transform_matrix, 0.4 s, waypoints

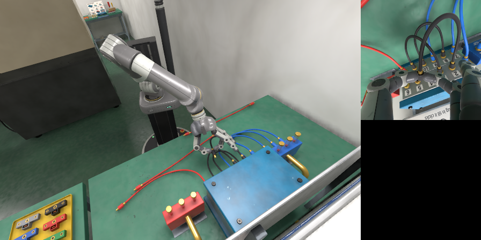R 625 261 165, 45 22 -87, 5 96 27, 9, tips 0 -18 160, 30 99 175, 0 14 160, -30 95 176. Base. Camera 1047 119 811, -72 3 -70, 16 98 -12
matrix: -0.893 0.049 0.448 0.625 0.164 0.961 0.223 0.261 -0.419 0.273 -0.866 0.165; gripper: 0.009; thumb: 0.000 -0.018 0.160; index: 0.030 0.099 0.175; middle: 0.000 0.014 0.160; ring: -0.030 0.095 0.176
base: 0.000 0.000 0.000

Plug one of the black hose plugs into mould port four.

matrix: -0.910 -0.220 0.351 0.654 -0.067 0.915 0.399 0.285 -0.409 0.339 -0.847 0.145; gripper: 0.000; thumb: 0.000 0.003 0.146; middle: 0.000 -0.014 0.141
